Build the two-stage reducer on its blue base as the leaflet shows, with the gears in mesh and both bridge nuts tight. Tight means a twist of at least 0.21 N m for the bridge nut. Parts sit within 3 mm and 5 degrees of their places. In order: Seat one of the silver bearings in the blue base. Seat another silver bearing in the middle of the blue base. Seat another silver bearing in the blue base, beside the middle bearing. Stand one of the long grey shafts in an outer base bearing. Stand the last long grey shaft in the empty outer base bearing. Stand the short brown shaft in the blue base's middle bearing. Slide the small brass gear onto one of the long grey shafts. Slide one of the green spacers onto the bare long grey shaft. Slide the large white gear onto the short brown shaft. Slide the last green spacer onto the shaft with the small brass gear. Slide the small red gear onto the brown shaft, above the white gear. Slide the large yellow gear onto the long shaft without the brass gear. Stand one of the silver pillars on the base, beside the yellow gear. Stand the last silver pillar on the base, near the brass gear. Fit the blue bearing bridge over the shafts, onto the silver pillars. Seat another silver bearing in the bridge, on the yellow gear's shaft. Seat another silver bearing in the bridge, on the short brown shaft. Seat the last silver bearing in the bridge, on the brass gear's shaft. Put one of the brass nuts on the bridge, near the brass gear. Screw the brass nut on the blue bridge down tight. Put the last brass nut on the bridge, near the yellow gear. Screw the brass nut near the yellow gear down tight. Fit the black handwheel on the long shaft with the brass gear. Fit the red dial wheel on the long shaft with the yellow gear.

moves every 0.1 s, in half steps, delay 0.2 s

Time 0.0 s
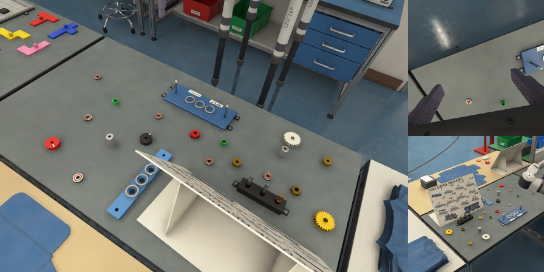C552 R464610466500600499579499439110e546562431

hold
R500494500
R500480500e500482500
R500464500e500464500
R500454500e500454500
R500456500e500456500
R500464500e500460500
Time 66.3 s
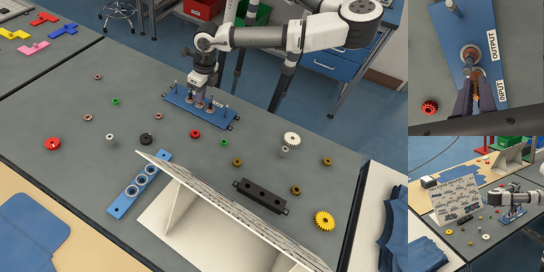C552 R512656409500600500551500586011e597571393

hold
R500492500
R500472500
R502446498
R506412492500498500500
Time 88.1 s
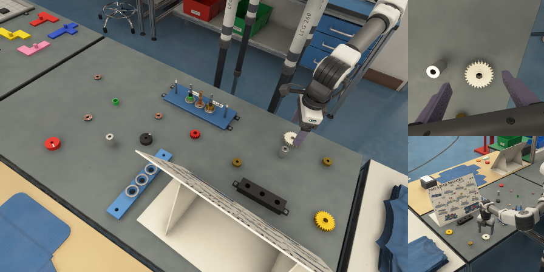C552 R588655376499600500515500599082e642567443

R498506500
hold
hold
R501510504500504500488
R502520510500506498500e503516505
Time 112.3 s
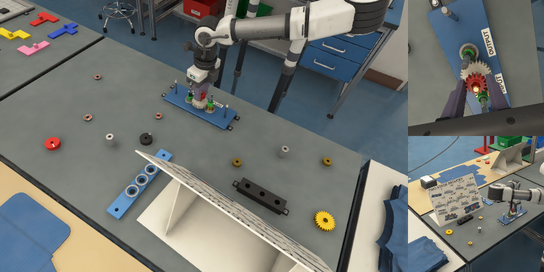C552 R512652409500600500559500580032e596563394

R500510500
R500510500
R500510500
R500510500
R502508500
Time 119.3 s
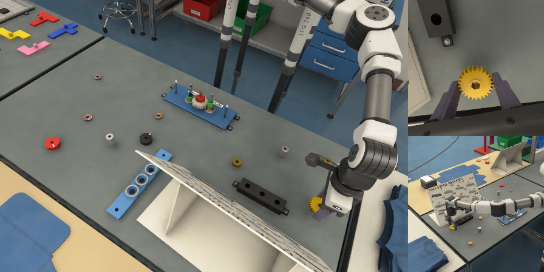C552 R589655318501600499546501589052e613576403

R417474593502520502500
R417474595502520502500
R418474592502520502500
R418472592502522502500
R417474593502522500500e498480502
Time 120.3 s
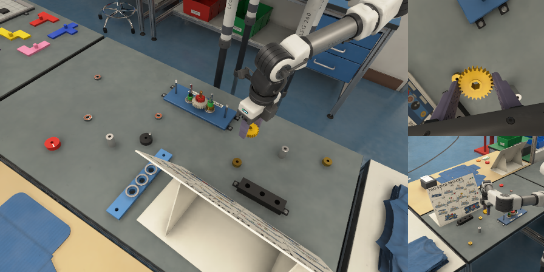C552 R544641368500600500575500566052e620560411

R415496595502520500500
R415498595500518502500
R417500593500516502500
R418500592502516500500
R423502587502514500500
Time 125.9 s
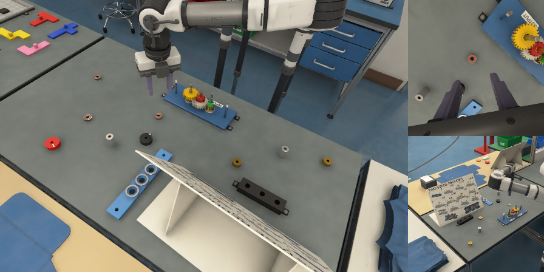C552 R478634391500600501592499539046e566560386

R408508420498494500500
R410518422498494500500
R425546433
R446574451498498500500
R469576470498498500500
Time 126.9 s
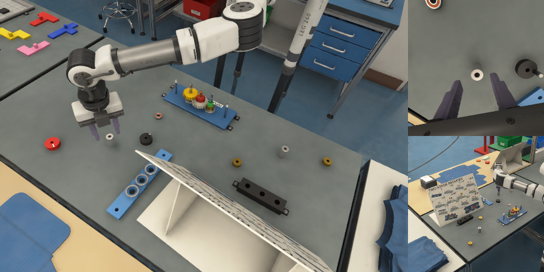C552 R445651362501600501589499545046e529576389

R500504500500498500488
R501518506
R502536510
R504546507
R500544502
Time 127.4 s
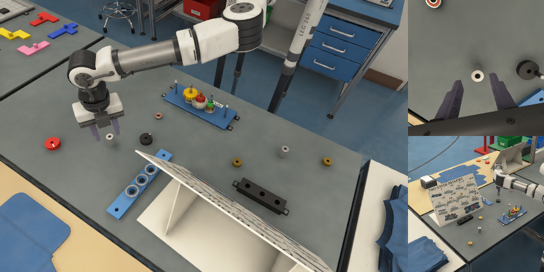C552 R445652362500600500589499546043e530577389

R500528500
R500512500
hold
hold
R500500500500500502466
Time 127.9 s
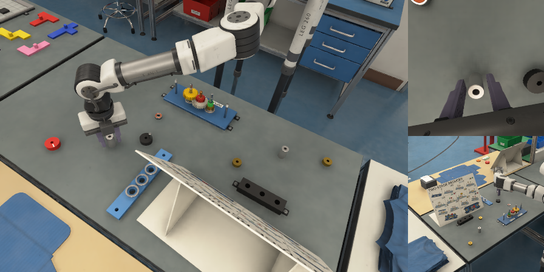C552 R446662364501600500589499546034e529582389

hold
hold
hold
hold
hold
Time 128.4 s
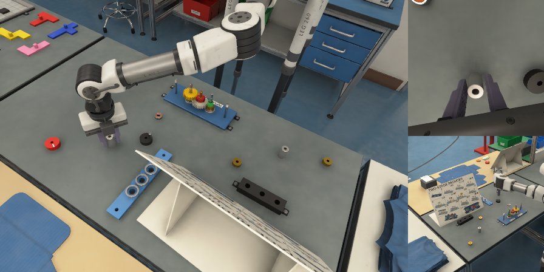C552 R446662363500600500589500546022e530582389

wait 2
R503476505
R512450516500496500500
R534440543500488500500
R560446575500480500500
R572452590502474498500
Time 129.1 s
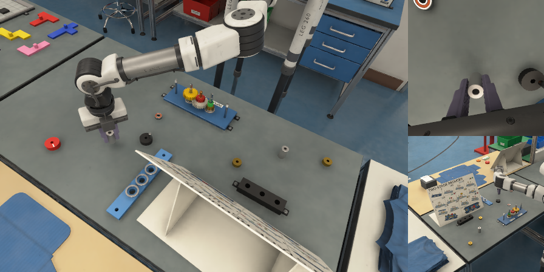C552 R446658364500600500589500546021e532578388

R575456596502472498500
R576462598502470500500
R576466598502468500500
R576472600504468499500
R578478599503468497500
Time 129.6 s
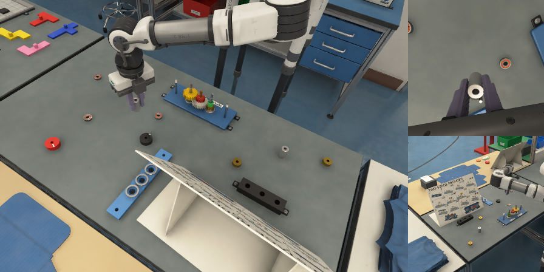C552 R463645386500600499577501564021e553565385

R578488599502472498500
R575496596502476500500
R558504575502484500500
R538510549502492500500
R517510523502496500500
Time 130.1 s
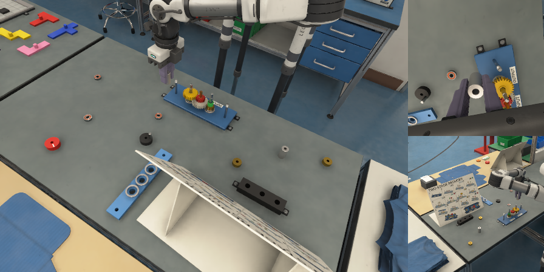C552 R485639415500600499555501584021e568556387

R506504507
hold
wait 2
R498502500
R498504500
R498506500
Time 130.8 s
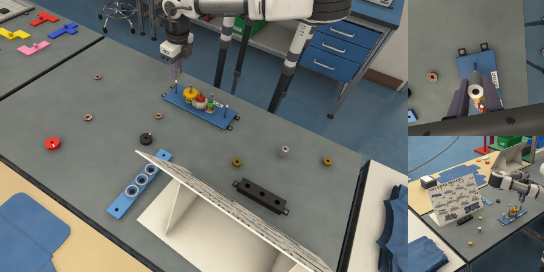C552 R491641421500600500551500586021e570555388

R500506498
R500508498
R500508500
R500508500
R500510500
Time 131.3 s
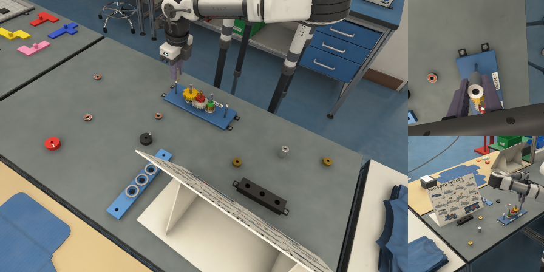C552 R490642421500600500551500586021e570556387

R500510500
R500510500
R500510500
R500510500
R500508500
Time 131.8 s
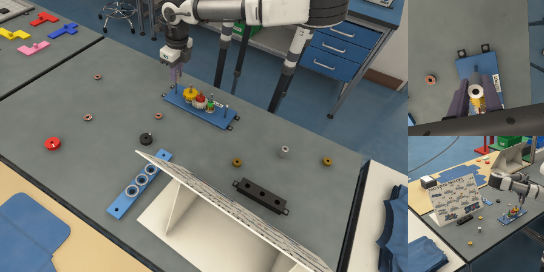C552 R490644421500600500551500586021e569558387

R500508500
hold
hold
hold
R502518500
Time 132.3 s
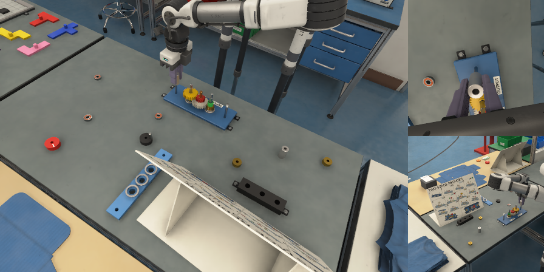C552 R490647421500600500551500586021e568559387

R502536500
R502548498
R502548498
R502538498
R502524498
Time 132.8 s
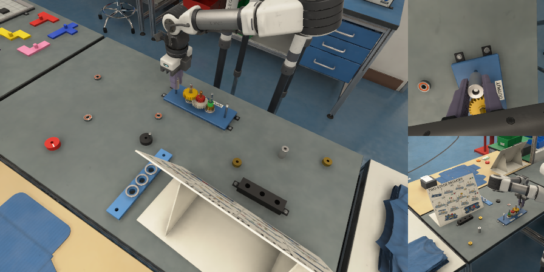C552 R490652421500600501551500586021e567563386

R502512498
hold
hold
R500500500
hold
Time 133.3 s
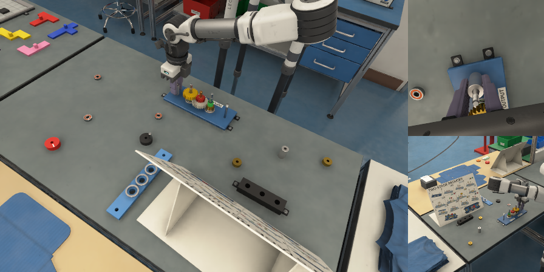C552 R490659421500600500551500586021e566566385

hold
hold
R500500500500500500511
hold
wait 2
R500492500
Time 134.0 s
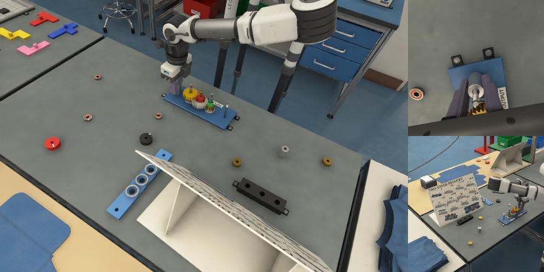C552 R490659421500600500551500586028e566566385

R502470498
R510444491500500500514
R532424476
R559422460
R581438443
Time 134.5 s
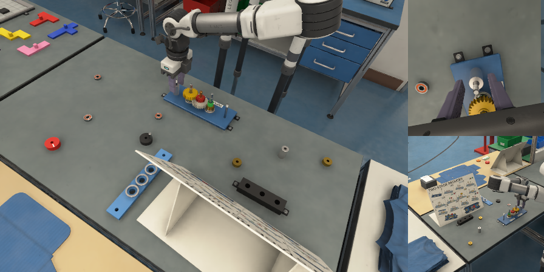C552 R491652420500600500551500586046e568562386

R596456433
R602468427
R604476427
R606484427498500498500
R606492427
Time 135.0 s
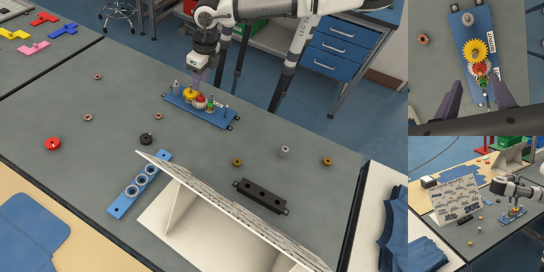C552 R513637405500600501551500586046e599551399

R606498425
R606504425
R604510427
R602520427
R602528427
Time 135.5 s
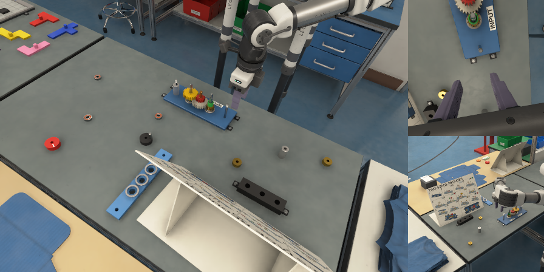C552 R542635385500600500551500586046e623551417

R601536430
R597542433
R583546442
R551546464
R521540485
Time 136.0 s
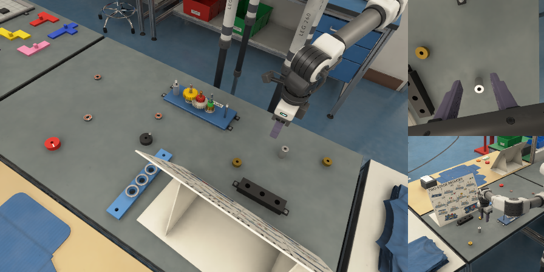C552 R567642368500600501551500586046e632558426

R505522495
hold
R498500500
hold
hold
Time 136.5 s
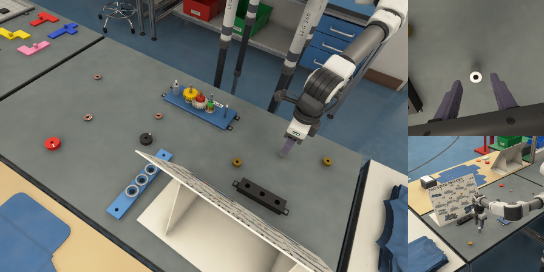C552 R577651361500600500551500586046e633563426

R500520500500500500488
R500540500
R500548500
R500544500
R500528500
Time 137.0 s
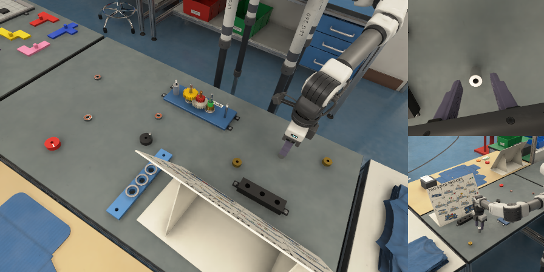C552 R577655362500600500551500586043e633566425

R500510500
hold
R500500500500500500466
hold
hold
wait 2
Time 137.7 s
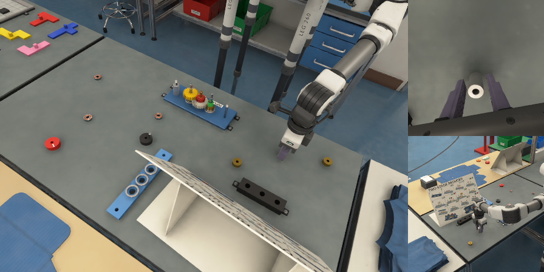C552 R577661361500600500551500586034e632569424

hold
hold
hold
R497478503
R488454509
R462440531
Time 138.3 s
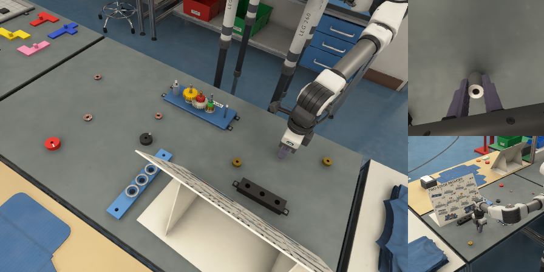C552 R577661362500600500551500586021e632569424

R432438552e497466503
R417442566
R411448569
R408456572
R406466575
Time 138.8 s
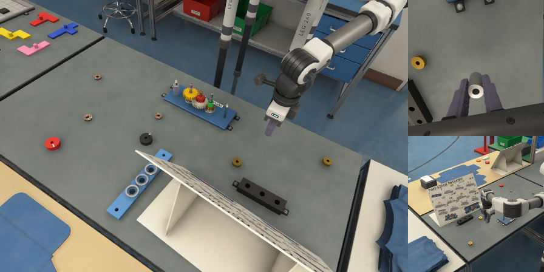C552 R562645373501600500551500586021e631560425

R406478575
R412490571
R432504554
R456510533
R479508515
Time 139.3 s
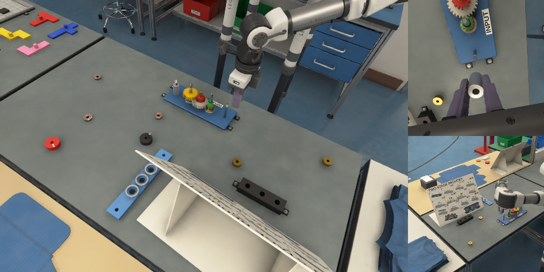C552 R537639393501600499551500586021e622554415

hold
hold
hold
R500502502
R501504504
R500506502
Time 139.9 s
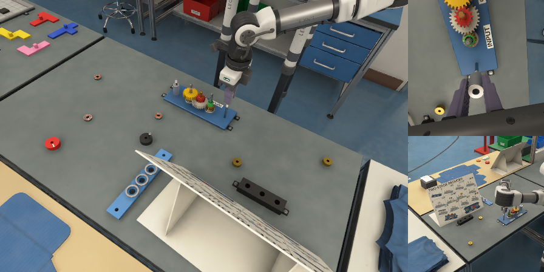C552 R533640396500600500551500586021e618554411

R500508500
R500510500
R500510500
R500510500
R500508500
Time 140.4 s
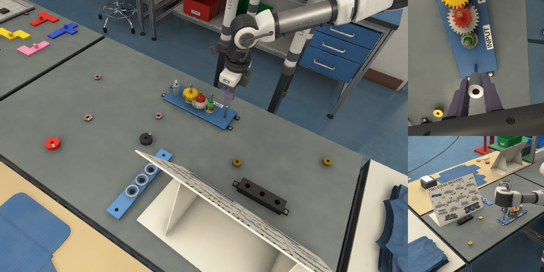C552 R533643396500600500551500586021e618555410

R500508500
R500508500
R500510500
R500510500
R500508500
